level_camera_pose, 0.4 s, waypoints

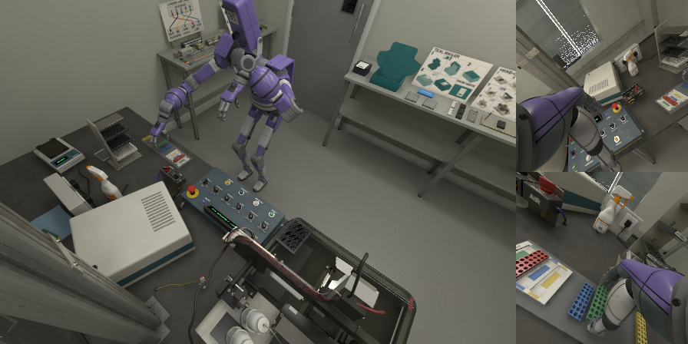R -546 1049 1094, -1 100 -1, -63 -1 -78, 68, tips 15 5 125, 24 88 126, 7 88 125, -10 41 59. L -98 676 935, 0 100 0, 64 0 76, 96, tips 15 12 123, 21 -106 124, 4 -106 125, -13 -107 122. Base. Camera 1855, 4 77 64, 100 -5 0
R364762524499600499437499422068t500500500i500500500m500500500r500500500 L476669484500600500564500576096t500500500i500500500m500500500r500500500 B500500500

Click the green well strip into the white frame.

R381762509500600500437500423054t501518499i499491500m500491499r500502497 L475669484500600500564500577096
